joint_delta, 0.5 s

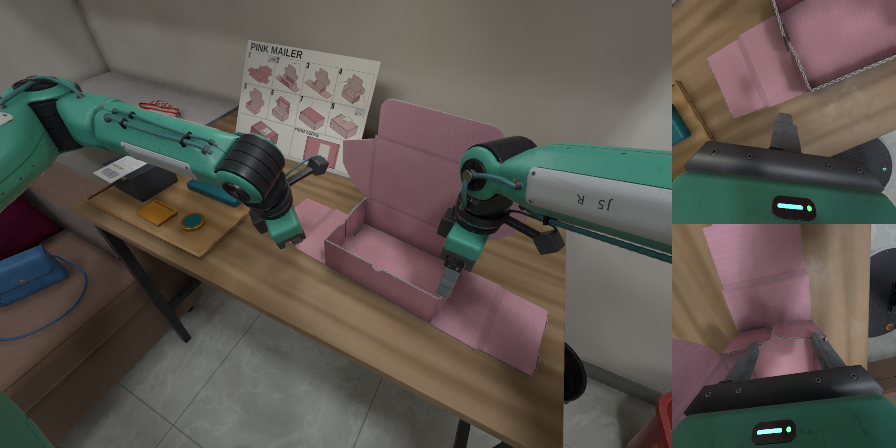R joints 115 30 -126 96 -68 67 -33, 610 -168 90, -2 0 -100, -100 5 2, 78. L joints 89 38 -92 120 69 -86 47, 538 115 83, 33 0 -94, -57 -80 -20, 0. Torso joints 517. Base. Camera 228 -169 523, 61 38 -70, 53 -85 0

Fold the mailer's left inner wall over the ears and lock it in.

R500501495508489487511500 L483554519265656491480500 T494 B500500500
